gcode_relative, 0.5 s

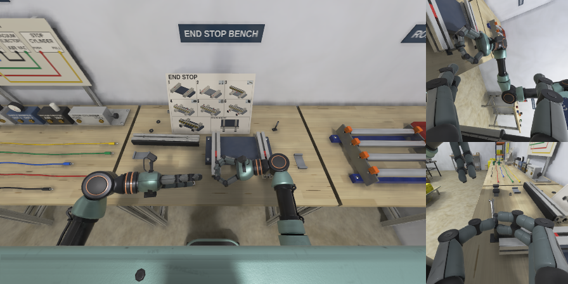R 399 -7 958, 3 96 -27, 100 -2 4, 1, tips 0 -11 129, 12 8 131, -12 7 131. L 317 63 1077, 16 -96 -24, -30 -28 91, 126, tips 0 75 145, 12 -74 147, -12 -74 147. Base. Head 0 54. Camera 125 1 1539, 58 0 -81, 0 -100 0

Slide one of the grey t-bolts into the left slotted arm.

T1 G91 G1 X21.9 Y-0.4 Z-0.1 A0.0 B0.0 C0.0 S0.0
T1 M100 (thumb) 0.0 0.7 -1.4
